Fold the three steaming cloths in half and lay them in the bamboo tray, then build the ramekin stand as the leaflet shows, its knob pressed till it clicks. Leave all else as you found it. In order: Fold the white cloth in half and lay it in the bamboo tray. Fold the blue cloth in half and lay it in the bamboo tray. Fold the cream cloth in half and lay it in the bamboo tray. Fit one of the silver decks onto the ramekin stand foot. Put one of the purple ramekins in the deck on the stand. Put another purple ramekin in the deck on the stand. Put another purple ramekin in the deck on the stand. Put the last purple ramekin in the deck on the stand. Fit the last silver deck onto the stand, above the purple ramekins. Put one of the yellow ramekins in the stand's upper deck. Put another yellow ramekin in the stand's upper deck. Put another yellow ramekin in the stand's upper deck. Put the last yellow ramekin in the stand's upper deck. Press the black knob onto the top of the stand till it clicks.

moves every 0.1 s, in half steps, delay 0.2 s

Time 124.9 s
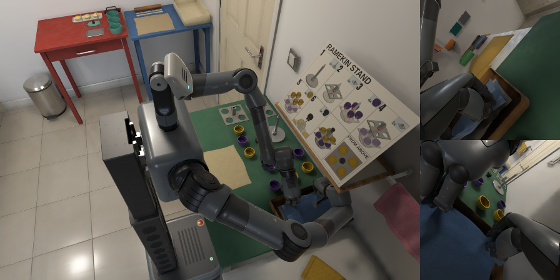C550 R618774398525597501482503598000t519547620i525560625m506556624r487551621e555694321 L582774391515599496482507598000t515452619i524448624m506447623r487451621e529665463

R498498505t498489503i500499499m500503500 L497500504t501511504i500496500m500495501r499491500
R497500504t498481504i501506500m500510501r499512500 L497500504500498500500t501519504i501489500m500489501r499486501
R497500504t499485503i500504500m500505501r500505500 Lt501513504i500495501m500496501r499494500
R497500504500498500500t500488501i501507500m500508500r499508500 L499500503t500511502i501492501m500493501r499493499
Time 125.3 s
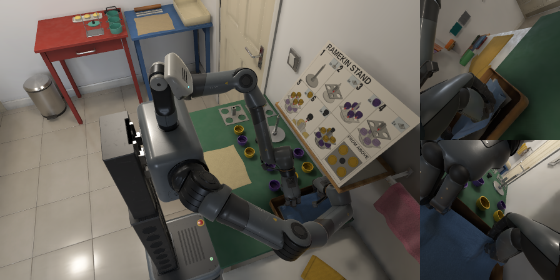C550 R618774399525597501481503598001t517541622i525558624m506558624r486558621e555694321 L581774392515599496481507598000t516457621i524444624m506443624r487444621e529665464

R498500505t500490500i501509500m500509500r499509500 L499498503t500511500i501490500m500490500r499492499
Lt500510500i501490500m500490500r499491500
R500498500t500499500i500501500m500501500r500501500 Lt500500499i500501500m500501500r500501500
R497494499503500501500t500498500i500502500m500502500r500503500 L497496499499498498500t500501500i500499500m500499500r500498500
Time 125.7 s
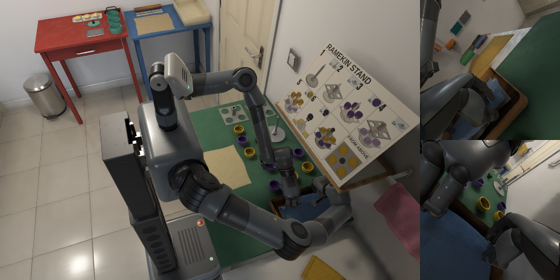C550 R618774400525597502480503598028t517525624i526569624m506569625r486568621e555694321 L581774392515599496481507598024t517473624i525433625m506433624r486433621e529665465

R495488498504498500500 L494490497t500502500i500498500m500498500r500497500
R490480498507496501500t500495500i500505500m500505500r499506500 L489480497499496498500t500507500i501492500m500492500r499492500
R487470498512496501500t500498500i500502500m500502500r500502500 L486472494498496496500t500502500i500498500m500498500r500498500
R486466496513496500500t500495500i500505500m500505500r500505500 L486468494498494496500t500506500i500495500m500495500r500495500
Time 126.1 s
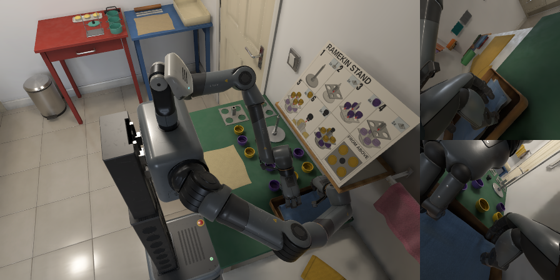C550 R617772400525597504480501598033t517522624i526572624m506572625r485572621e555694320 L581772392516599496480507598030t517476624i526430625m506430624r485429621e528667469

R486468499513494500500t500498500i500502500m500502500r500501500 L487468493498494496500t500502500i500499500m500498500r500498500
R490476498512496501500t500495500i500504500m500504500r500504500 L491476496498496496500t500506500i500495500m500495500r500495500
R495486498507498501500t500497500 L495484498
R497494499
